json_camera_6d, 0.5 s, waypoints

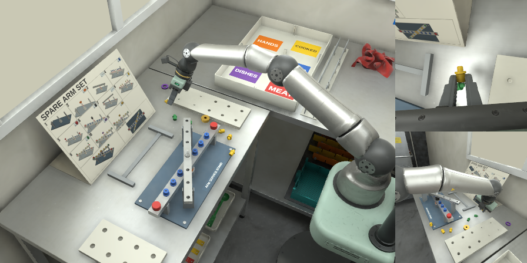R -106 -124 1517, -39 75 53, 23 -48 85, 13. Camera 1089, 0 -68 -73
{"arm": {"position": [-0.106, -0.124, 1.517], "rotation": [-0.891, -0.453, -0.016, 0.228, -0.480, 0.847], "gripper": 0.013}}

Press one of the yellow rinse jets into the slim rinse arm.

{"arm": {"position": [-0.079, -0.120, 1.429], "rotation": [-0.691, -0.377, 0.617, 0.637, 0.086, 0.766], "gripper": 0.000}}
